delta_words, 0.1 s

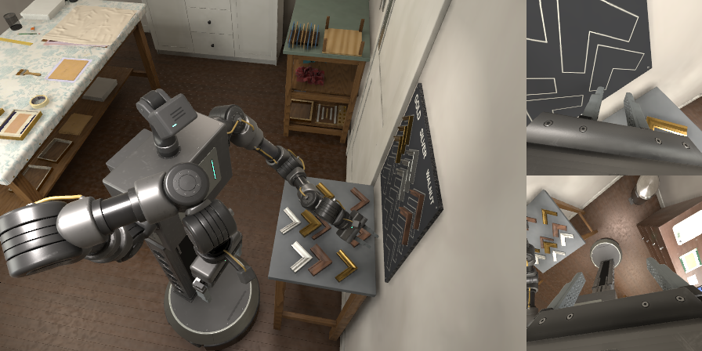R -98 721 292, 0 100 0, -49 0 -87, 110. L 386 1140 587, 80 52 -29, -58 56 -59, 37. Base. Camera 2198, -1 79 62, 100 1 0

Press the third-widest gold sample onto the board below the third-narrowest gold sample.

R near 1 L left 14 down 70 near 1 tipaway 3 tipleft 15 B500500500
